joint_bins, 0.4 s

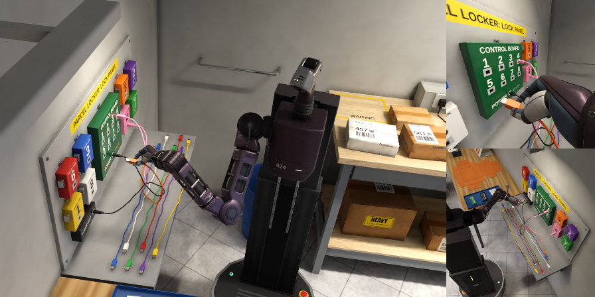R joints 38 -1 53 126 -80 -79 73, 244 -533 1113, 12 -73 -67, -92 -34 21, 4, tips 14 28 104, 14 51 106, 6 38 53, -8 36 48, -18 35 43. Torso joints 742. Base. Camera 1429 54 2152, -79 -18 -59, -28 96 8

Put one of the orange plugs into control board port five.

182 147 174 97 112 136 122 0 128 129 128 128 126 127 128 128 128 128 128 128 128 128 127 127 128 128 128
